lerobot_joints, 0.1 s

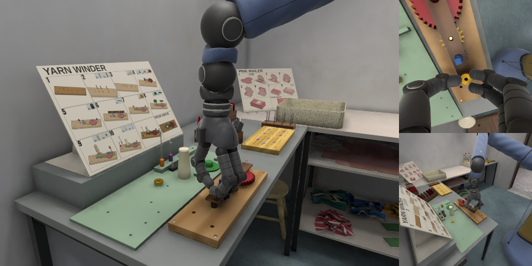R joints -14 116 1 127 -62 14 -17, 507 -538 65, -1 5 -100, -87 49 4, 13, tips 0 -19 159, 15 16 160, -15 17 160. Torso joints 569. Base. Camera 320 -13 373, 38 -88 -29, -92 -39 0
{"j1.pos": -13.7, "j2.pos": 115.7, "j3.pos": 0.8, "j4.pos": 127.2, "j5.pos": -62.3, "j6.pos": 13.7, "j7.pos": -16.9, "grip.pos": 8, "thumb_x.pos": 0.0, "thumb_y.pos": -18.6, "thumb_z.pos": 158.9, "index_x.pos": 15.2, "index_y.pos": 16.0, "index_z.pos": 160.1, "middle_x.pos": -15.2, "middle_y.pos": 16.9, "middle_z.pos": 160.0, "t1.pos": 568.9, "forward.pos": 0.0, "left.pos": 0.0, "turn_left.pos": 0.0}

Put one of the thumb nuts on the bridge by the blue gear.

{"j1.pos": -14.2, "j2.pos": 115.5, "j3.pos": 0.8, "j4.pos": 127.2, "j5.pos": -62.0, "j6.pos": 13.3, "j7.pos": -17.0, "grip.pos": 0, "thumb_x.pos": 0.0, "thumb_y.pos": -14.9, "thumb_z.pos": 157.3, "index_x.pos": 15.2, "index_y.pos": 13.0, "index_z.pos": 158.9, "middle_x.pos": -15.2, "middle_y.pos": 14.0, "middle_z.pos": 158.8, "t1.pos": 568.9, "forward.pos": -0.1, "left.pos": 0.1, "turn_left.pos": 0.0}
